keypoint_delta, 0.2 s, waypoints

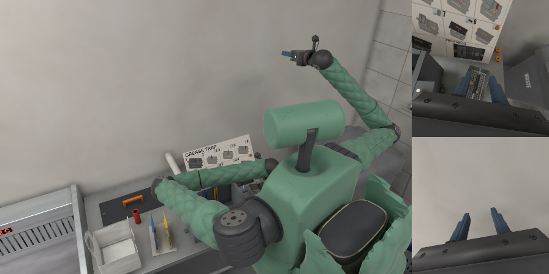R 372 535 1476, -50 12 86, 86 21 47, 47. L 222 1106 1247, -12 75 65, 96 -8 26, 40. Base. Camera 1304, -3 56 83, 100 6 0

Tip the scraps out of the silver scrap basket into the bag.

R500500500 L506530495518503498484499499 B500500500
